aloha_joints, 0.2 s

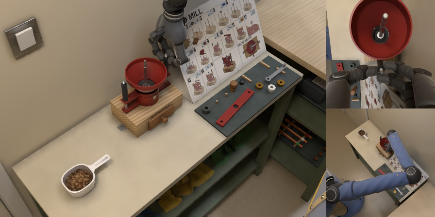R joints 112 46 -123 110 -66 7 169, 743 -286 186, 6 4 -100, 95 -30 5, 2, tips 0 -16 159, 15 16 161, -15 1 156. Torso joints 703. Base. Camera 243 515 1095, 34 -53 -78, -84 -55 0
[1.959, 0.794, -2.139, 1.917, -1.147, 0.117, 2.952, 0.02, 0.000, -0.016, 0.159, 0.015, 0.016, 0.161, -0.015, 0.001, 0.156, 0.703, 0.000, 0.000, 0.000]

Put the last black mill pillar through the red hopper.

[1.960, 0.796, -2.139, 1.917, -1.149, 0.118, 2.952, 0.05, 0.000, -0.019, 0.159, 0.015, 0.019, 0.161, -0.015, 0.004, 0.156, 0.703, 0.000, 0.000, 0.000]
